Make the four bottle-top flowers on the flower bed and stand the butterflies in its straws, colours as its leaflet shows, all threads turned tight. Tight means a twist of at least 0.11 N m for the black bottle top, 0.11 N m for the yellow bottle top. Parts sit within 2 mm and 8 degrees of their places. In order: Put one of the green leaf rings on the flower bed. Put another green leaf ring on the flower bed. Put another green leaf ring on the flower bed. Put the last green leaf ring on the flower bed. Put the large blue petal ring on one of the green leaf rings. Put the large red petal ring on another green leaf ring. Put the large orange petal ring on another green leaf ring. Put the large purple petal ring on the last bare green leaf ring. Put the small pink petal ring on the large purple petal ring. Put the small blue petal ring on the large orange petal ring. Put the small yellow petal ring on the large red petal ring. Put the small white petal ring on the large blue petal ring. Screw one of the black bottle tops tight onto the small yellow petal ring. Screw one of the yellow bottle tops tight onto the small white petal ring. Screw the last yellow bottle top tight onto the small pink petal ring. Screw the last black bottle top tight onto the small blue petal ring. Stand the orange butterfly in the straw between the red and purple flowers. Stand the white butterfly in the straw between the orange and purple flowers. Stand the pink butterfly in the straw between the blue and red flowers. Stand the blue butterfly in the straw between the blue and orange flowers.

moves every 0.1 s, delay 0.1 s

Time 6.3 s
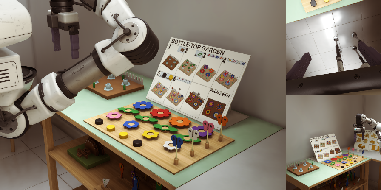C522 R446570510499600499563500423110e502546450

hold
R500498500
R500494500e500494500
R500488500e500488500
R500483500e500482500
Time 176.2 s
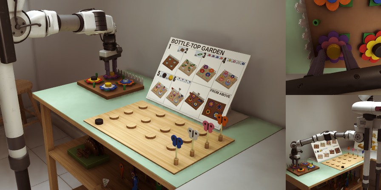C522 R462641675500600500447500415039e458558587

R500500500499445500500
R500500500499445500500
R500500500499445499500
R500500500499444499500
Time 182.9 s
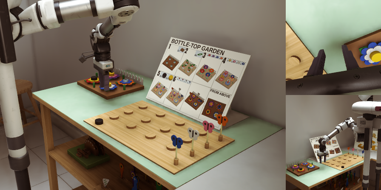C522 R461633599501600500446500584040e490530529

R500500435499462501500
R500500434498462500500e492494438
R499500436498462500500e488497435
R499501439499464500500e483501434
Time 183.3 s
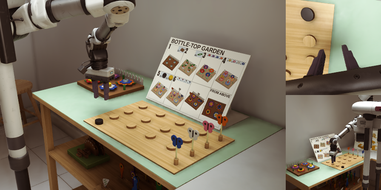C522 R461633571500600500409500541040e488525503

R500507449499470500500e483502448
R500513462499478500500e487503468
R500516480499487500500
R500515493
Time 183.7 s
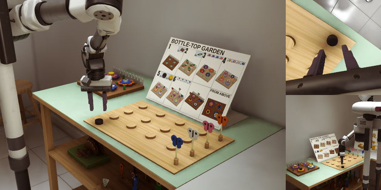C522 R461636551501600500400501502040e481525481

R500509498
R501503499
R500500500500500500500
hold
R500501501
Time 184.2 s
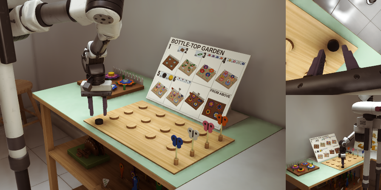C522 R461640551501600500400501500040e482528480

R501504500
R500507499
R500512499
R500515499
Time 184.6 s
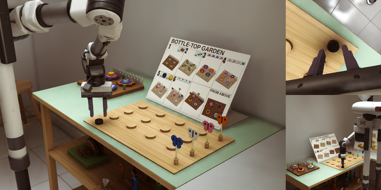C522 R461641551500600500400500500040e482529480

R500513500500500501500
R500510500
R500506500
R500502500500500500488
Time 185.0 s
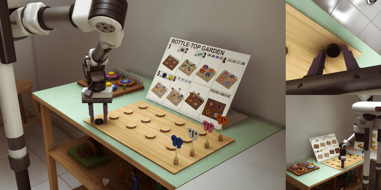C522 R461647550500600500400500500040e483534481

hold
hold
hold
hold
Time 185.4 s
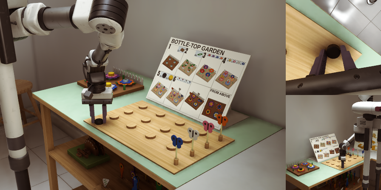C522 R461647550500600500400500500031e484534481

hold
R500499500500500500496
R500494500
R500487502500498500500
R501482510500493500500
R504481519500487500500
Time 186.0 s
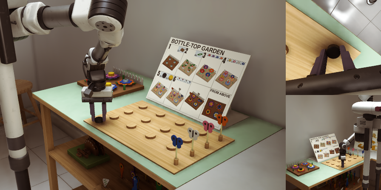C522 R461645551500600500400500499030e483532481

R507486532500478500500
R509492543499471500500
R510495550499466500500
R511495553500463500500
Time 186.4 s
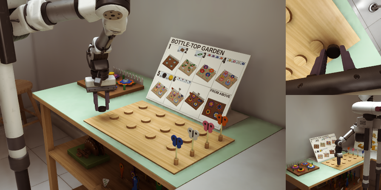C522 R464639563500600500405500469030e487527494

R511495553501463500500
R511494554501463500500
R510494554500462500500
R510494554500462499500
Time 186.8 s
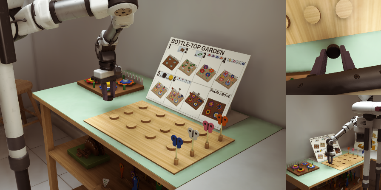C522 R469636586499600500436499423030e490528514

R511495553500462499500
R511494553500462500500
R511494553500462500500
R511494553500462499500
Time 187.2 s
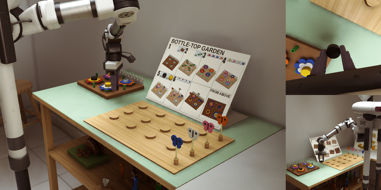C522 R473634610499600499488499401030e490532532

R511494553500462499500
R510494553500463499500
R510494551500464499500
R510496548500466499500
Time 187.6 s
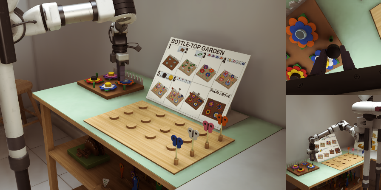C522 R478632633500600499543500410030e486539549

R508503539501472500500
R506510528501479500500
R504514516501488499500
R502514506
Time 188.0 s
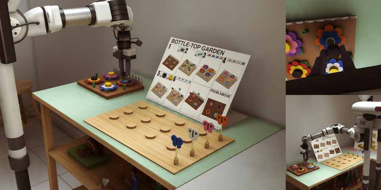C522 R481633650499600500576501435030e479546564

R501509501
R500503500500500500500
hold
hold
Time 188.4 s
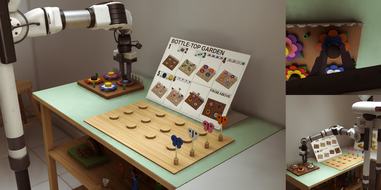C522 R482637651500600500579500438030e478549565

R500501500
R500503500
R500504500
R500504500
R500504500
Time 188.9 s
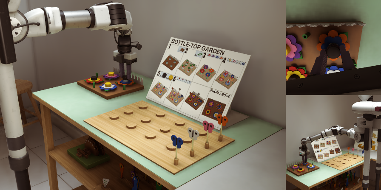C522 R481638651500600500579500438030e478549566

R500504500
R500503500
R500502500
R500502500
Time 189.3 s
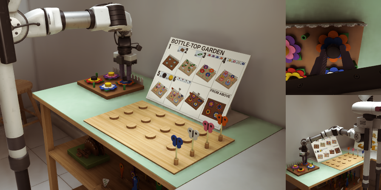C522 R481640651500600500579500438030e478550566

R500502500
R500502500
R500500500
hold
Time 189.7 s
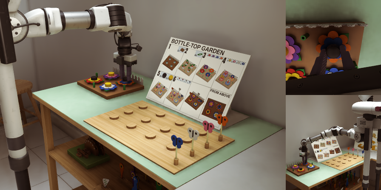C522 R481640651500600500579501438030e478551566

hold
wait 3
R500500500500521499500
R500500500500543499500
R500500500501551500500
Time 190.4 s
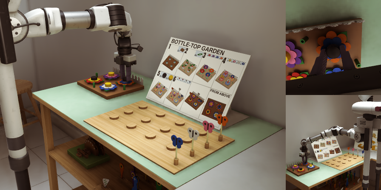C522 R481640651500600500563500423030e478550566

R500500500501551500500
R500500500501551500500
R500500500502551500500
R500500500502551500500
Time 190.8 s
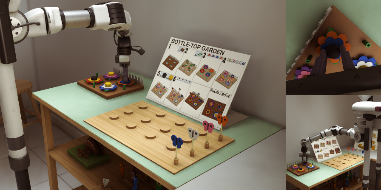C522 R481640651501600499492499400030e477549567

R500500500502552500500
R500500500502552500500
R500500500502551499500
R500500500502551499500
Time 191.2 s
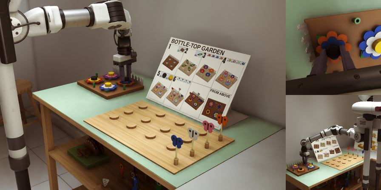C522 R481640651500600499424500435031e477548568

R500500500502551499500e498492503
R500500500502551500500
R500500500501552500500
R500500500501552499500
